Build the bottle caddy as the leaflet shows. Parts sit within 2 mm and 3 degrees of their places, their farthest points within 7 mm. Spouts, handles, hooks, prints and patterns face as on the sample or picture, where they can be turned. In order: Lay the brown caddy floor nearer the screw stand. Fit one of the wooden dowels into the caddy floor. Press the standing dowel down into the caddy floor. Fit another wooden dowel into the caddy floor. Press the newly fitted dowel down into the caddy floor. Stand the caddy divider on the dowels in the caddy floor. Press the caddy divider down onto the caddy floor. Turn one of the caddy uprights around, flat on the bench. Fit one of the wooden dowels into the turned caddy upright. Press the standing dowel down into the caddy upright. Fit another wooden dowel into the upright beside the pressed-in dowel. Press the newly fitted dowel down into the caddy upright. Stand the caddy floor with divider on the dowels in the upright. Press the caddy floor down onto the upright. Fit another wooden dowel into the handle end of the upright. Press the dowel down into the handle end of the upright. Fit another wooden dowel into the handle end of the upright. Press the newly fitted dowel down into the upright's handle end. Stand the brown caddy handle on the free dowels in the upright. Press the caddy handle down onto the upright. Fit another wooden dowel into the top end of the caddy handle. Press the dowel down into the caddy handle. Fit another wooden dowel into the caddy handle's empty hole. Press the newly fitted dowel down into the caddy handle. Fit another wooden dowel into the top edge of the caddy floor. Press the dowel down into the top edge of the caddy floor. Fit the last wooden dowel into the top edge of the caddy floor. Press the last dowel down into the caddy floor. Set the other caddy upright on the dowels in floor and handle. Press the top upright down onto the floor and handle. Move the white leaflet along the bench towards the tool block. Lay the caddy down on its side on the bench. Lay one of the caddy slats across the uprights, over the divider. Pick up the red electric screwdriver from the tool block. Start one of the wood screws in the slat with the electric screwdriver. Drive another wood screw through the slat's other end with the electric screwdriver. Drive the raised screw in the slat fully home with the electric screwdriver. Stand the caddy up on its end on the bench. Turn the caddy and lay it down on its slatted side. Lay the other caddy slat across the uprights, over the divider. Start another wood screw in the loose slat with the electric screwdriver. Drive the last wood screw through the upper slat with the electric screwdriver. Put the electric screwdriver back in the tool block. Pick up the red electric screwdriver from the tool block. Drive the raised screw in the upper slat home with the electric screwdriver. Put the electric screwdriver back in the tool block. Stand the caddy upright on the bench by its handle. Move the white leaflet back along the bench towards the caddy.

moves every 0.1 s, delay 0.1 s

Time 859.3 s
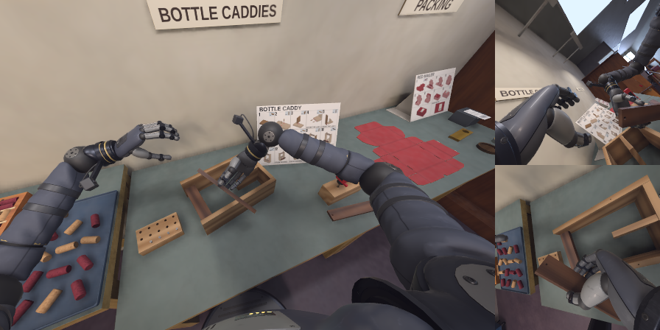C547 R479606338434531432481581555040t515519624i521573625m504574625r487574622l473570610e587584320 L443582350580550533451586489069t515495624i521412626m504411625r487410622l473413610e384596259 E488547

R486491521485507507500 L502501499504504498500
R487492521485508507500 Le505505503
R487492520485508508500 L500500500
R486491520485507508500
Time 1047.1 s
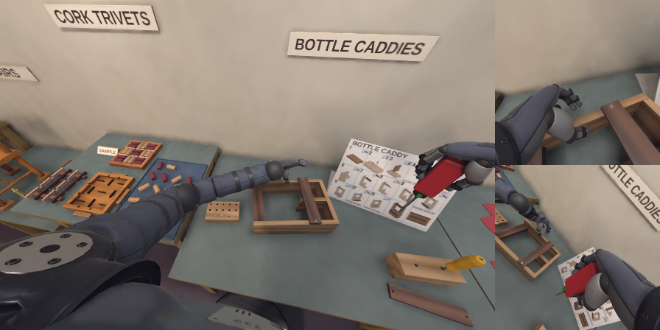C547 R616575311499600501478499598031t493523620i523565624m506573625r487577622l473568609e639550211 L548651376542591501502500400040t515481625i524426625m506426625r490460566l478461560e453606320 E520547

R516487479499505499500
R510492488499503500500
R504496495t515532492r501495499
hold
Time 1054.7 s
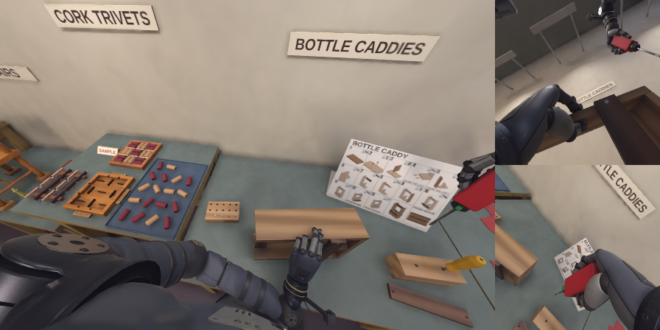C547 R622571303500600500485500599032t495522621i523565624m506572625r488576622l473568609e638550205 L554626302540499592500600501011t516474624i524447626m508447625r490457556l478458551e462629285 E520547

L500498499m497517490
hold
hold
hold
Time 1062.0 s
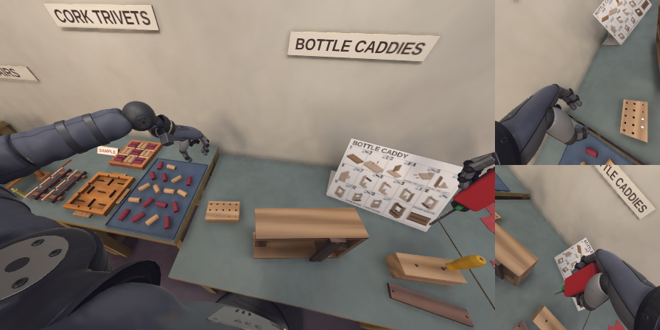C547 R622571303500600500485500599032t495522621i523565624m506572625r488576622l473568609e638550205 L454603364501600501425501434042t515482624i524425625m506424625r490460566l479461559e377553294 E520547

hold
hold
L500500500
hold
R500498500e500504502 L500499500e501504501
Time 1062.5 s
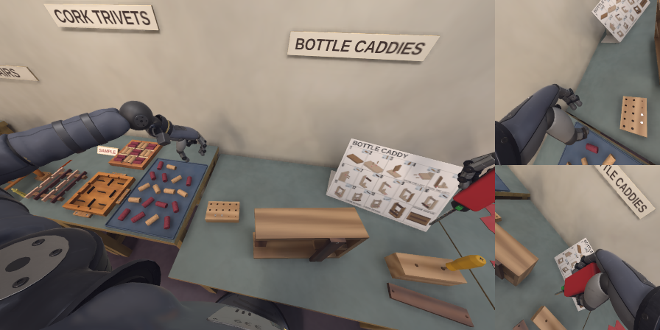C547 R622571303500600500485500599032t495522621i523565624m506572625r488576622l473568609e638550205 L453603364500600500425500434042t515482624i524425625m506424625r490460566l479461559e377553294 E520547

Re501509504 Le501509501
Re501513506 Le501513501
Re501514507 Le501515501
Re501515508 Le501517502
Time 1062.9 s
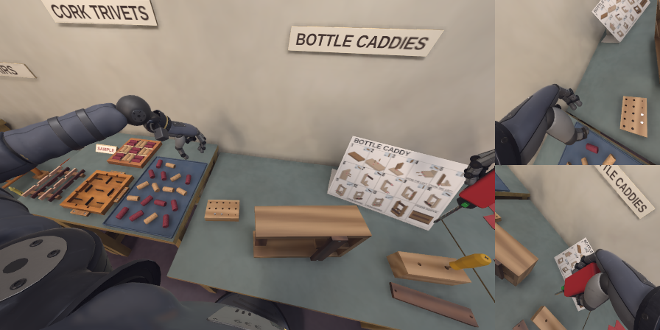C547 R622565303500600500485500599032t495522621i523565624m506572625r488576622l473568609e638549207 L453598364500600501425501434042t515482624i524425625m506424625r490460566l479461559e377553294 E520547

Re501516509 Le501518502
Re501516509 Le501518503
Re501515510 Le502518503
Re501515509 Le502517504
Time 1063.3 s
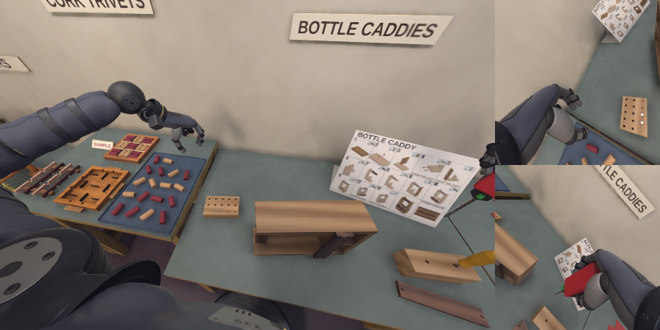C547 R622557303500600500485500599032t495522621i523565624m506572625r488576622l473568609e639547211 L453589364500600501425501434042t515482624i524425625m506424625r490460566l479461559e377552295 E520547

Re501513508 Le502515504
R499499500t513533492i497483493r501496500e500509506 L499500500e502512503
Re500506504 Le501508502
hold
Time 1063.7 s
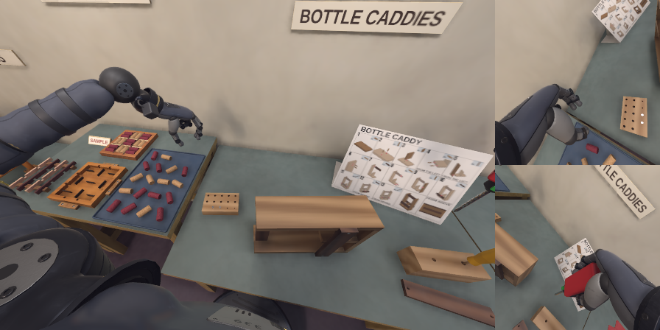C547 R622551303500600500485500599032t494522621i522565624m506572625r488576622l473568609e639546213 L453584364500600500425500434042t515482624i524425625m506424625r490460566l479461559e377552296 E520547

hold
hold
R500500499
L500501500
hold
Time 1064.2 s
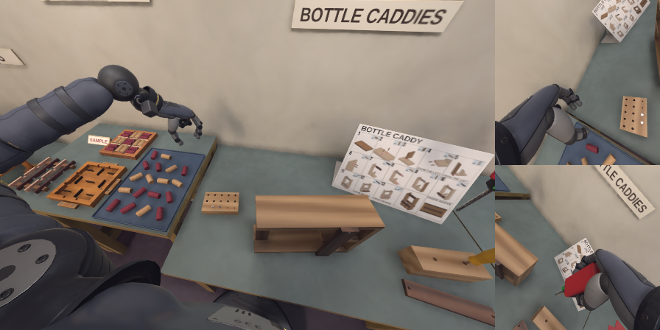C547 R622551303500600500485500599032t494522621i521565624m506572625r488576623l473568609e639546214 L453584364500600500425500434042t515482624i524425625m506424625r490460566l479461559e377552296 E520547

B497500506
B488500520
R498498499 L498499498 B477499538
R496497497 L495498496500499500500 B469498554
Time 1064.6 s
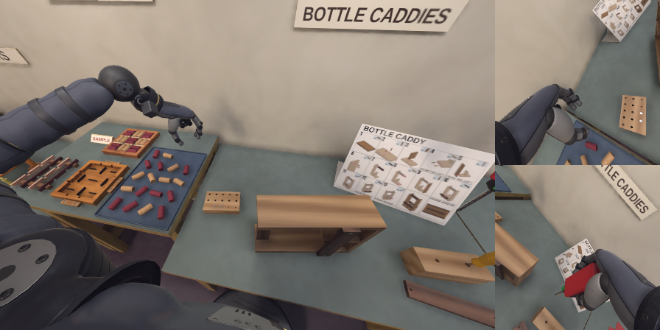C547 R622552302499600500485500599032t494522621i521565624m506572625r488576623l473568609e637546213 L453584364500600500425500434042t515482624i524425625m506424625r490460566l479461559e374552291 E520547

R494495496 L494498495 B464498562
B463498561
B467498554
B476499541
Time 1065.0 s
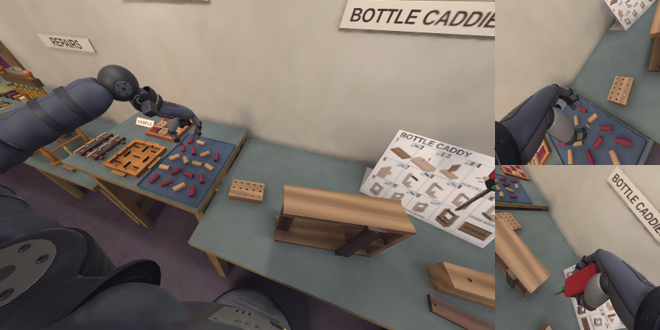C547 R622551303500600500485500599032t494522621i521565624m506572625r488576623l473568609e640546216 L453584364500600500425500434042t515482624i524425625m506424625r490460566l479461559e376552292 E520547

B487500522
R503501502 L503501503 B496500503
R503501502 L504501504 B500500489
B501500477
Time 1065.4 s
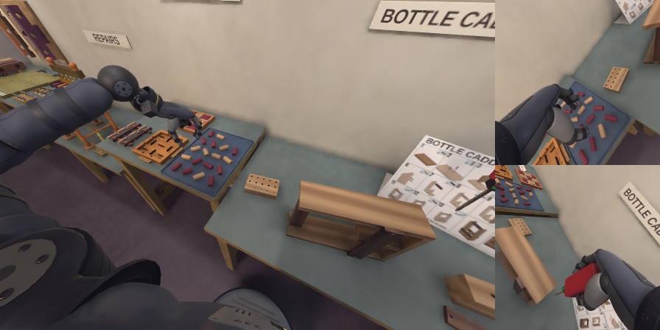C547 R622551303500600500485500599032t494522621i521565624m506572625r488576623l473568609e639546213 L453584364500600500425500434042t515482624i524425625m506424625r490460566l479461559e378552297 E520547

R501499498 L501500499500501500500 B500500466
L500499497 B500500455
L500499498 B500500446
R501499499 B500500438
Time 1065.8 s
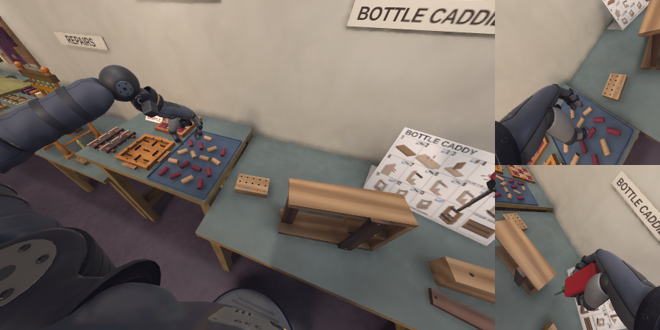C547 R622551302500600500485500599032t494522621i521565624m506572625r488576623l473568609e639546211 L454584364500600500425500434042t515482624i524425625m506424625r490460566l479461559e380552299 E520547

L501500501 B500500432
L501500500 B500500426
R500499498 B500500422
B500500420
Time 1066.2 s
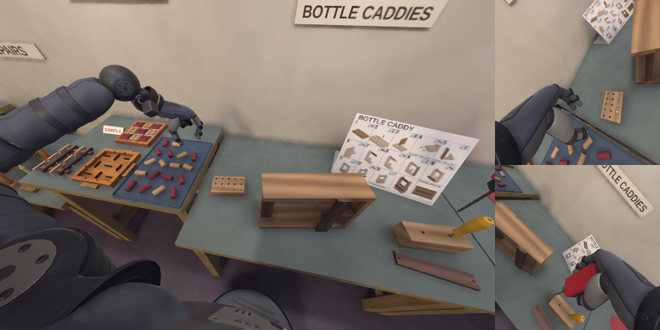C547 R622551302500600500485500599032t494522621i521565624m506572625r488576623l473568609e639546209 L454584364500600500425500434042t515482624i524425625m506424625r490460566l479461559e380552300 E520547

B500500421
L500500500 B500500423
B500500426
B500500431
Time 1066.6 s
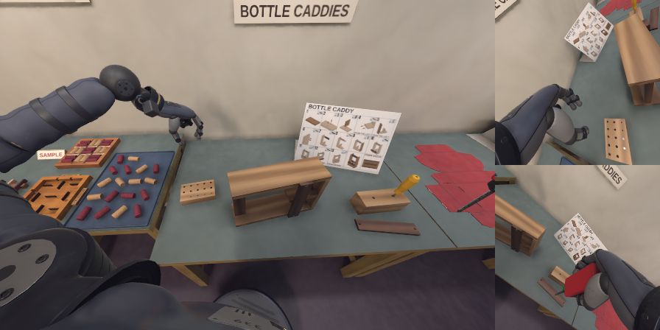C547 R623551302500600500485500599032t494522621i521565624m506572625r488576623l473568609e638546209 L454584364500600500425500434042t515482624i524425625m506424625r490460566l479461559e380552300 E520547

B500500438
B500500446
R498498500 L498500499 B500500456
R498498501 B500500466
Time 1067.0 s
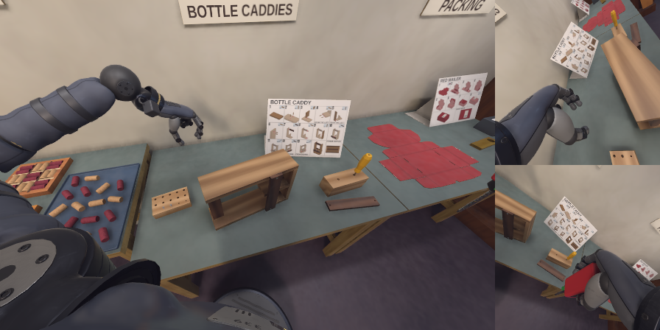C547 R622551302499600500485500599032t494522621i521565624m506572625r488576623l473568609e638546211 L454584365500600500425500434042t515482624i524425625m506424625r490460566l479461559e379552298 E520547

R498498501500500499500 B500500478
Ri499483494r501495499 L498500500 B500500489
R498499501 L497500500
hold
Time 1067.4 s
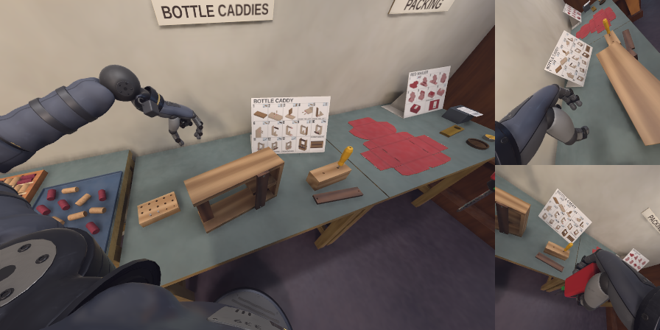C547 R622551302500600500485500599032t494522621i522565624m506572625r488576622l473568609e639546213 L453584364500600500425500434042t515482624i524425625m506424625r490460566l479461559e377552296 E520547

hold
hold
hold
L501501500498499500500t500499500m500501500
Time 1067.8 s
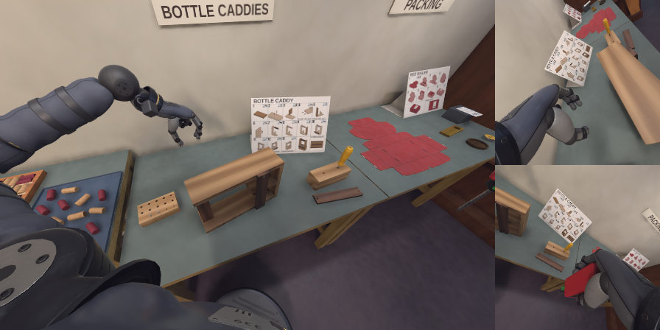C547 R622551303500600500485500599032t494522621i522565624m506572625r488576622l473568609e639546214 L453584364500600500425500434042t515482624i524425625m506424625r490460566l479461559e377552296 E520547

L502502500496498499500t500494499i500502500m500503499r500500499l500500499
L505505501493496499500t500497500i500501500m500501500l500499500
L507507502490495499500t500492499i499504500m500504499r500500498l500500499
L510509502487494498500t500502501i500500501m500499501r500500501l500500501
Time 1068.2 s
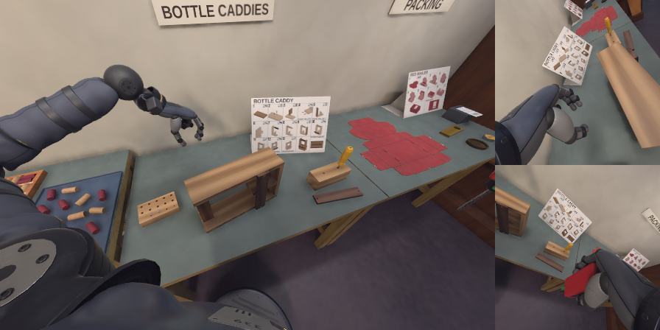C547 R622551303500600500485500599032t494522621i522565624m506572625r488576622l473568609e639546214 L455586365502599490428494431036t515478624i524427625m506427625r490460565l479461559e380553300 E520547

L511510502485493498500i500499500r500500501
L511511502484492498500
L511511502484492498500
L511511501484493499500
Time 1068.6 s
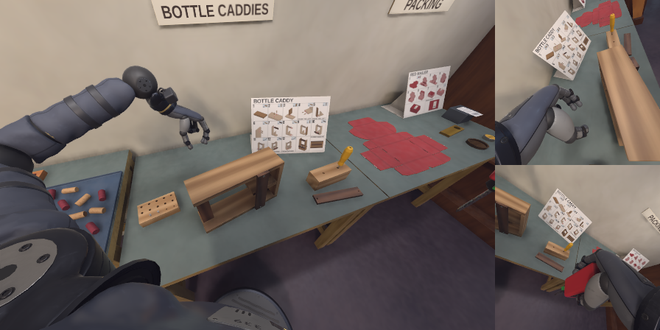C547 R622551303500600500485500599032t494522621i522565624m506572625r488576622l473568609e639546214 L460590365507594468436480426039t515480625i524426625m506426626r490460566l478461560e385556308 E520547

L511510501484493499500
L512510502483493499500
L512511502483493500500
L511511501484493501500
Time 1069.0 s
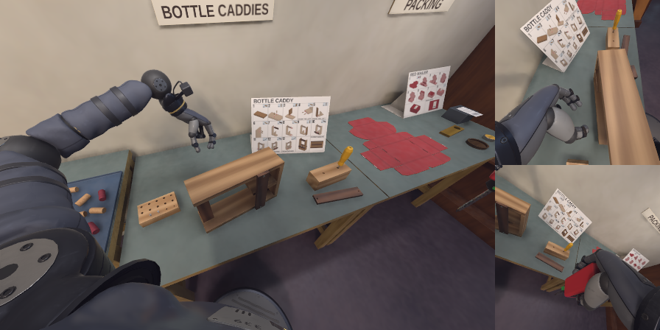C547 R622551303500600500485500599032t494522621i522565624m506572625r488576622l473568609e639546214 L466594364512583446443462427039t515480625i524426625m506426626r490460566l478461560e392558315 E520547

L511511501484493502500
L510510501484492502500
L510510501484492503500
L510510501485492504500
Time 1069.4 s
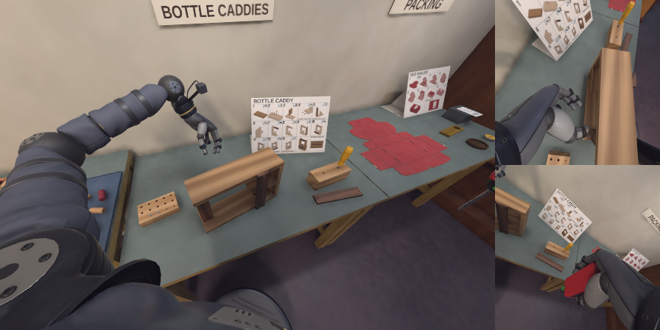C547 R622551303500600500485500599032t494522621i522565624m506572625r488576622l473568609e639546214 L470598364517569429453443433039t515480625i524426625m506426626r490460566l478461560e399561321 E520547

L510510501485492505500
L509509501485491506500e517502512
L509509501486491506500e516500511
L509508501486491506500
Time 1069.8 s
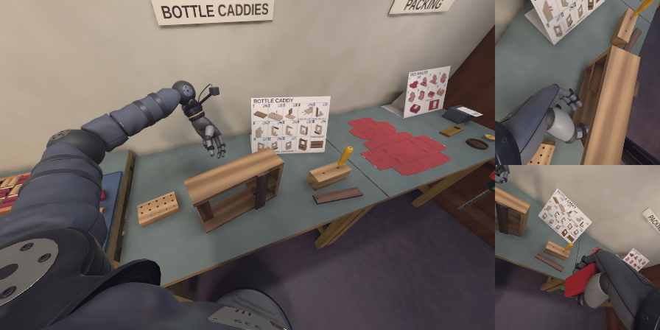C547 R622551303500600500485500599032t494522621i522565624m506572625r488576622l473568609e639546213 L475602364522553418466426442040t515480625i524426625m506426626r490460566l478461560e406562326 E520547

L509508500486491505500
L508507500486490505500
L508507500486490506500
L509507499485491506500
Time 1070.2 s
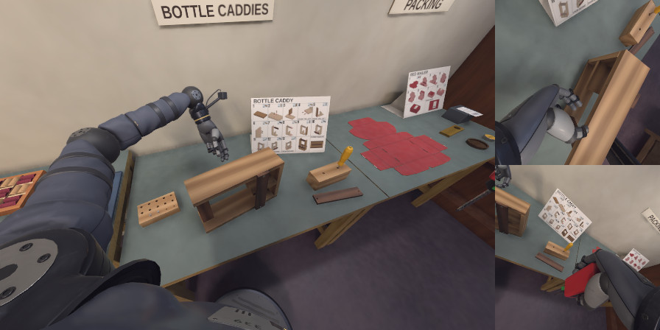C547 R622551303500600500485500599032t494522621i522565624m506572625r488576622l473568609e639546213 L479604364531537412480412456040t515480625i524426625m506426626r490460566l478461560e412565330 E520547

L509506499485492505500
L509506499485492505500
L509505498485492505500
Rt515532492i499484494r500495499 L509505497485492504500
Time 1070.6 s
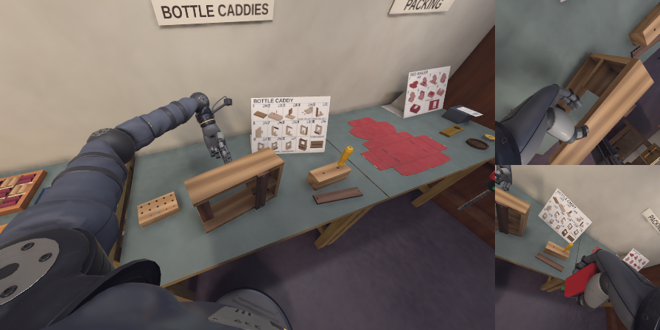C547 R622551303500600500485500599032t494522621i522565624m506572625r488576622l473568609e639546213 L483606364539519410492403475040t515480625i524426625m506426626r490460566l478461560e419567333 E520547

L509505497485492504500
L508504498486493504500
L507503498488494503500
L505502498492496502500
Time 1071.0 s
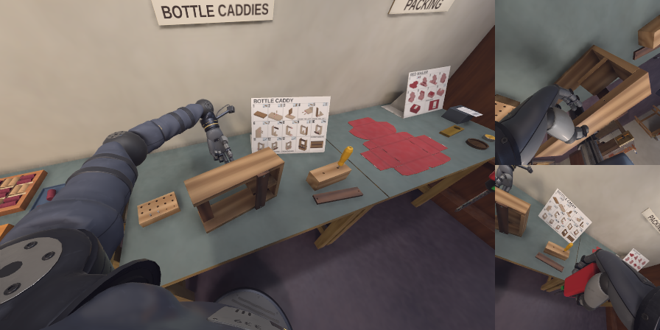C547 R622551303500600500485500599032t495522621i523565624m506572625r488576622l473568609e639546213 L487608363548504413499400495040t515480625i524426625m506426626r490460566l478461560e425571334 E520547

L502501498495497501500
hold
hold
L500499500
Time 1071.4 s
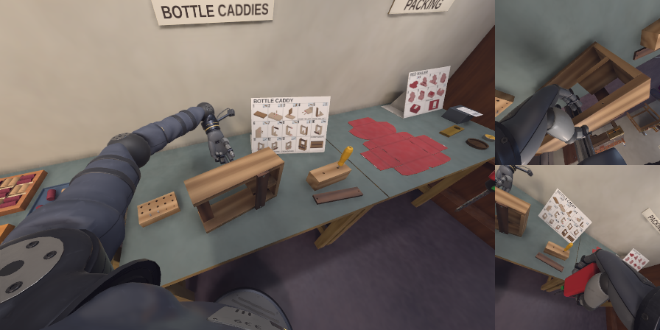C547 R622551303500600500485500599032t495522621i523565624m506572625r488576622l473568609e639546214 L488608363551500414500400500040t515480625i524426625m506426626r490460566l478461560e425571334 E520547

hold
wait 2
L501500498
L504501495
L506501491500500501500
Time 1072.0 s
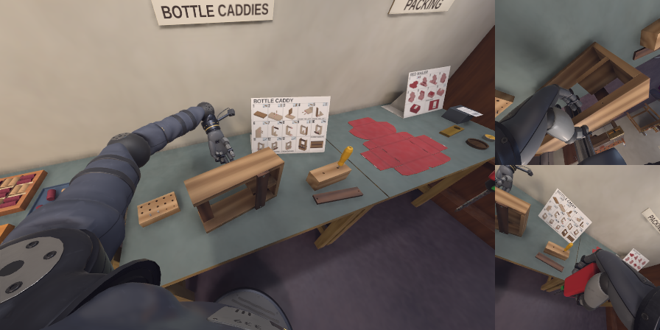C547 R622551303500600500485500599032t495522621i523565624m506572625r488576622l473568609e639546213 L489608362551500414500400500040t515480625i524426625m506426626r490460566l478461560e425572334 E520547

L508500487
L509500485e491499497
Rt513533492r501495499 L509500484e492499498
L509500483e492499498
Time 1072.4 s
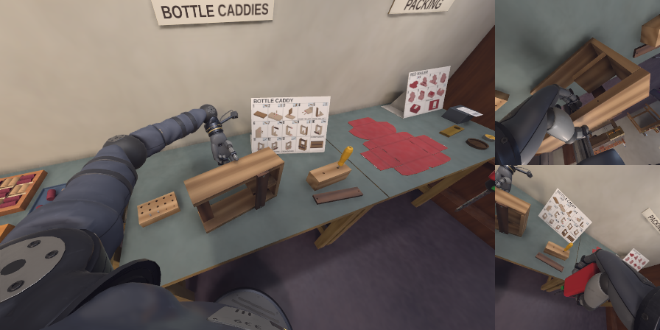C547 R622551303500600500485500599032t495522621i523565624m506572625r488576622l473568609e639546214 L493608357551501414501400500040t515480625i524426625m506426626r490460566l478461560e421572333 E520547

L509500483e493502497
L507500487
L505500490
L503499494
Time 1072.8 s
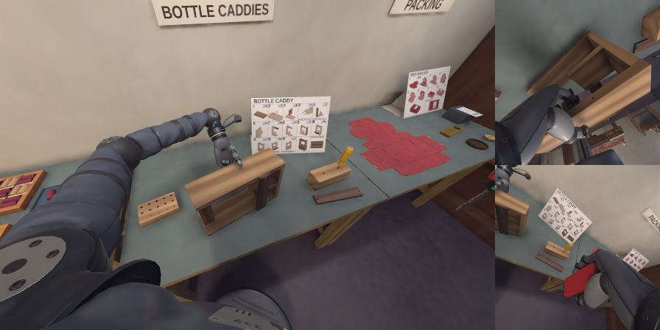C547 R622551303500600500485500599032t495522621i523565624m506572625r488576622l473568609e639546213 L496608351550501414501400500040t515480625i524426625m506426626r490460566l478461560e419572331 E520547

hold
hold
Lt500495500i500503501m500505500
L501500499t500494500i500504501m500506500
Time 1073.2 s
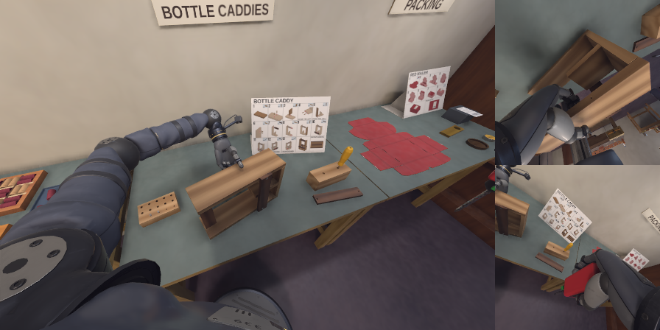C547 R622551303500600500485500599032t495522621i523565624m506572625r488576622l473568609e639546213 L496608350551501414501400500038t515479625i524426625m506426626r490460566l478461560e419572331 E520547

Lt500494500i500505500m500506500
Lt500495500i500507500m500506500
Lt500495500i500507500m500506500
Lt500495500i500506500m500506500
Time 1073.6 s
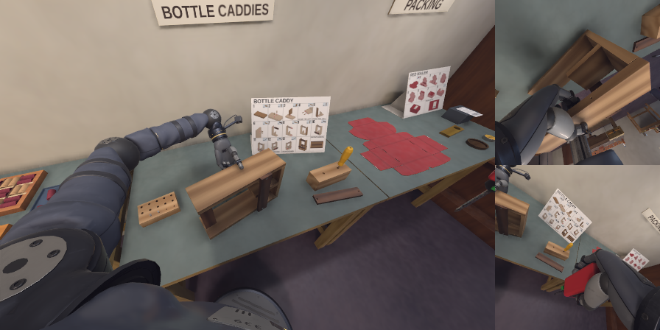C547 R622551303500600500485500599032t495522621i523565624m506572625r488576622l473568609e639546213 L496608350551501414501400500023t516472625i524434626m506435626r490460566l478461560e419572331 E520547

Lt499495500i500507500m500506500
Lt499495500i500507500m500506500
Lt500500499i500507499m500506499
Lt501492498i499505498m500504498
